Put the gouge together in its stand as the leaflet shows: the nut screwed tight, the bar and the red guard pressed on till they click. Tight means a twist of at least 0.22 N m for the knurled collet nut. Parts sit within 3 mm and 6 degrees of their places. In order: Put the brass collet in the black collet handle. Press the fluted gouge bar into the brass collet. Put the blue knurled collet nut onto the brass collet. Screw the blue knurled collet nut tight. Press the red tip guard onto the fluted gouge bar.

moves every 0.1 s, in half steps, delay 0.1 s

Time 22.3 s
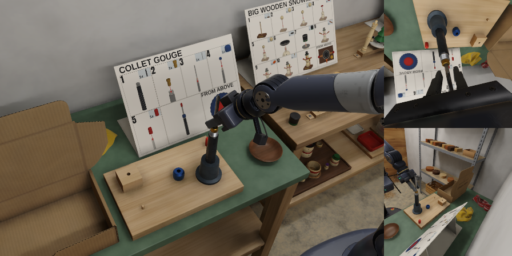C546 R520680426453577543433500426030e594582354

R534496474500512500500
R537498466500516500500
R534506464499518498500
R521516470499520498500
R508522476500518500500
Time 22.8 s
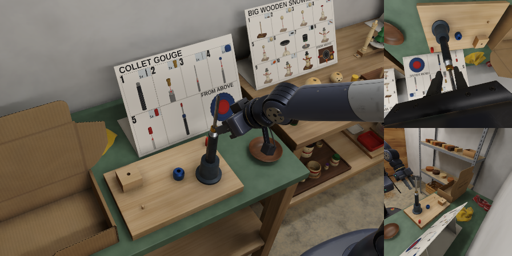C546 R527680419458578547425500433030e599580348

R497528479500518500500
R490532480500520500528
R486538480500522500500
R481544478500524500500
R468554475500528500500
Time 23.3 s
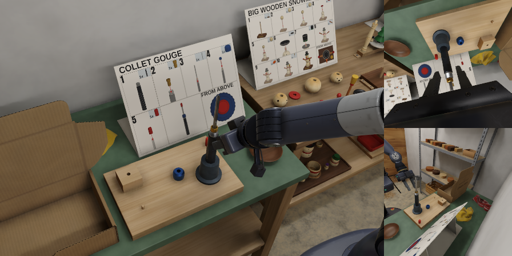C546 R525688413467578553415500447045e593581349

R456562477500534500500
R445568482501536502500
R440566491501536502500
R436568502498536501500
R437566513498534501500
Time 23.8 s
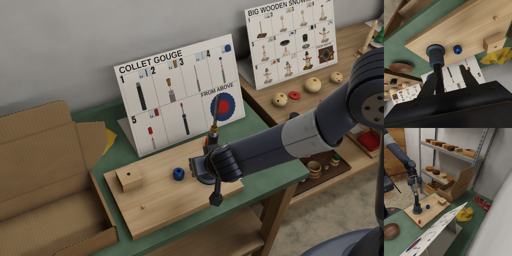C546 R512705408485578560403500475058e568591353

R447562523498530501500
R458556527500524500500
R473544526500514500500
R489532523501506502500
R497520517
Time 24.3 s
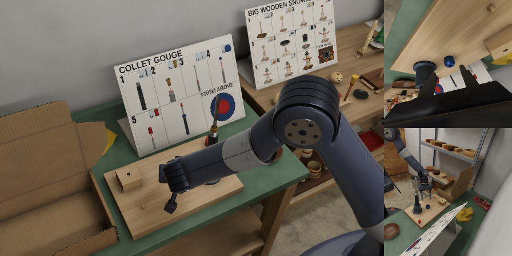C546 R499721414501579562400501500058e548609359

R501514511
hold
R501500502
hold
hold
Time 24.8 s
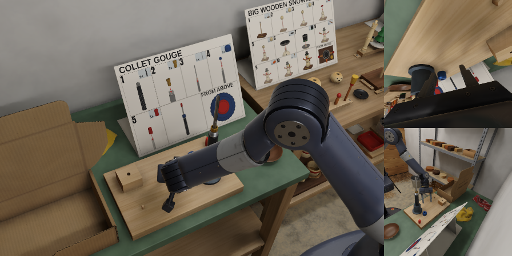C546 R498725417501579562400500501058e546611361

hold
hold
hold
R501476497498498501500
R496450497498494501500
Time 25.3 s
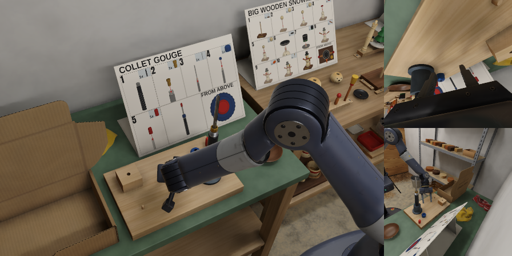C546 R498725417501579562400500501058e546611361

R490424507497488499500
R485410520496482500500
R484400528496480500500
R484398532496478500500
R485400534496476500500
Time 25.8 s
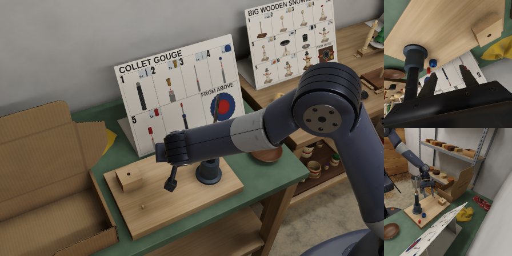C546 R495704420493580559401500488058e557601360

R485400538497474499500
R486402540497472499500
R486404545497470499500
R489406550497464499500
R491408555498460501500
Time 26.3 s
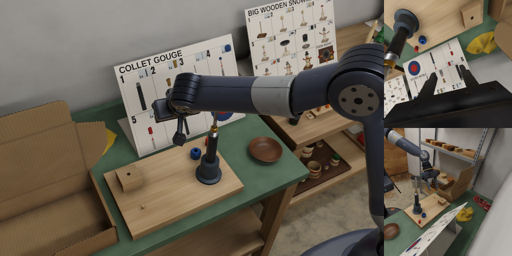C546 R490678431479582553407500464058e569593361

R494414561501458502500
R496424564501454502500
R500446560501450502500
R506468553501446502500
R511496537503444501500
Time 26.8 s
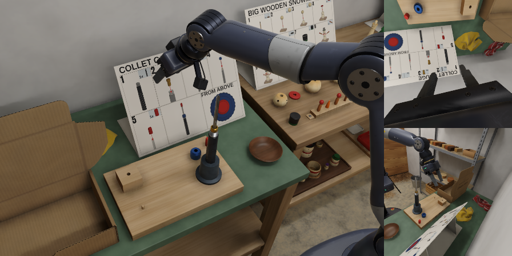C546 R489657448460582541428499430058e575592368

R516516528504440503500
R522538518502436504500
R525552510500436504500
R529570499500434504500
R533584495502432504500
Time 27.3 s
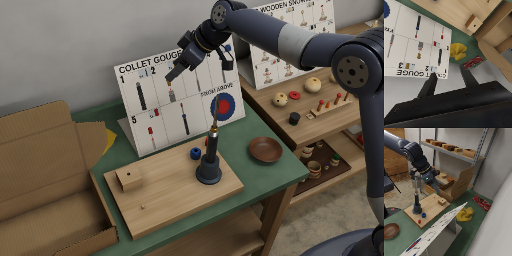C546 R493663455443581514476500403058e577598381

R535592490502434504500
R538598486499434503500
R540602483499436503500
R540600481501440502500
R541602478501440502500
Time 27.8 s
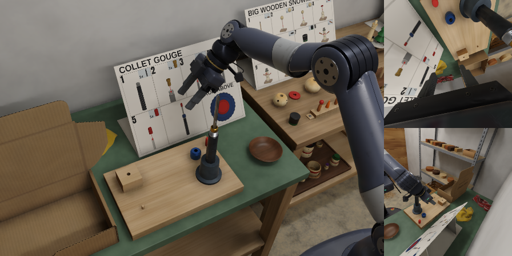C546 R502689452444580478536500407058e576612397

R540600481499440503500
R538598482499446503500
R530590479498454501500
R519568480500466500500
R508550480500480500500
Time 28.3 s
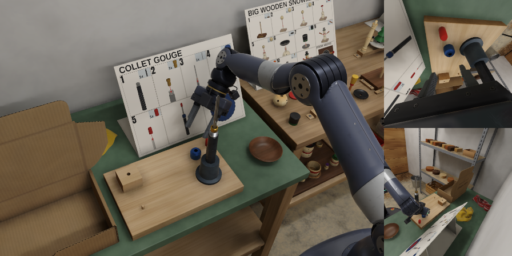C546 R512716447461579452578500437058e571632409

R502532486500490500500
R499520489
R499508494
R501502497
hold
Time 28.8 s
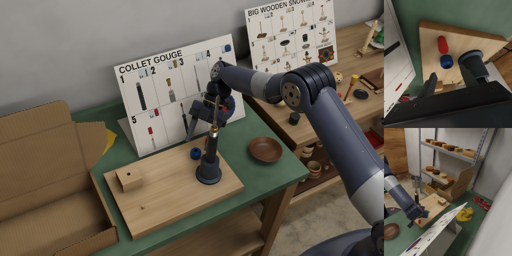C546 R512725443467579448584499445058e569637410

R502498499
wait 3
R504516498500498500496
R504534498500498500488
R500538491
R496530487
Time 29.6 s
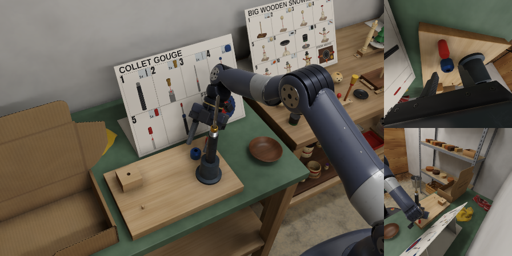C546 R513729443467579448584499446046e568640411

R494520487
hold
R501500497
R502498499501502502460
R502498499501500502460
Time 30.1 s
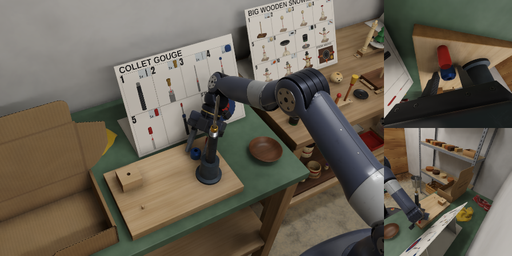C546 R511734441467579448584499446046e567642411

R502498499500500500460
R501500497500500500466
hold
hold
R501474497
R501446497
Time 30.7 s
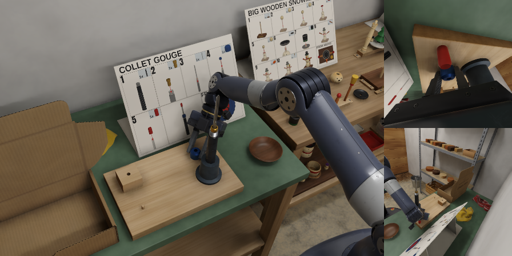C546 R511734441466579448584500446033e567641411

R504416498502504499500
R505398496500506500500
R505390496500506500500
R503390496500508500500
R502388495500510500500
